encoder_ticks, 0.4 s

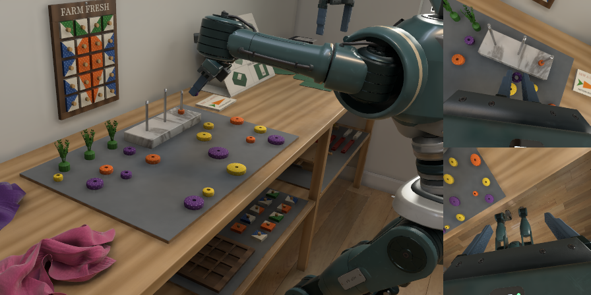R joints 129 36 -100 102 -57 97 -114, 395 -130 1144, 0 0 -100, 0 -100 0, 110. L joints 99 36 -104 94 -119 80 92, 594 218 959, 50 28 -82, 49 -87 0, 21. Torso joints 368. Base. Camera -383 1031 1366, 66 -63 -42, -67 -74 6
3512,2453,914,3207,1402,3149,746,110,3172,2456,859,3113,699,2953,3091,21,368,0,0,2048

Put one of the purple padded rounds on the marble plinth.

3512,2453,914,3207,1402,3149,746,110,3159,2408,885,2873,739,2882,2907,0,367,0,0,2048
